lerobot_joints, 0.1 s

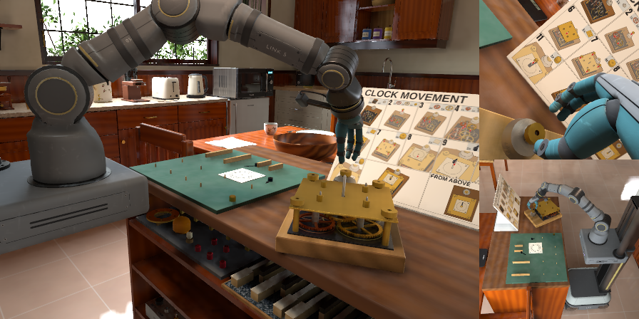R joints 25 50 -28 69 63 54 -80, 540 -315 131, -1 0 -100, 99 10 -1, 34, tips 13 16 104, 20 62 105, 5 63 106. Torso joints 595. Base. Camera -142 -713 323, 65 71 -26, 74 -67 1
{"j1.pos": 25.1, "j2.pos": 49.6, "j3.pos": -28.1, "j4.pos": 68.8, "j5.pos": 62.7, "j6.pos": 53.8, "j7.pos": -79.9, "grip.pos": 42, "thumb_x.pos": 12.5, "thumb_y.pos": 15.9, "thumb_z.pos": 104.4, "index_x.pos": 20.1, "index_y.pos": 62.5, "index_z.pos": 105.1, "middle_x.pos": 5.2, "middle_y.pos": 62.5, "middle_z.pos": 105.7, "t1.pos": 594.6, "forward.pos": 0.0, "left.pos": 0.0, "turn_left.pos": 0.0}

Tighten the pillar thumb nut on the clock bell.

{"j1.pos": 25.6, "j2.pos": 50.7, "j3.pos": -27.2, "j4.pos": 69.4, "j5.pos": 63.6, "j6.pos": 52.4, "j7.pos": -81.5, "grip.pos": 40, "thumb_x.pos": 12.4, "thumb_y.pos": 16.0, "thumb_z.pos": 104.5, "index_x.pos": 20.1, "index_y.pos": 61.9, "index_z.pos": 105.1, "middle_x.pos": 5.1, "middle_y.pos": 62.4, "middle_z.pos": 105.6, "t1.pos": 594.6, "forward.pos": -0.1, "left.pos": 0.0, "turn_left.pos": 0.0}
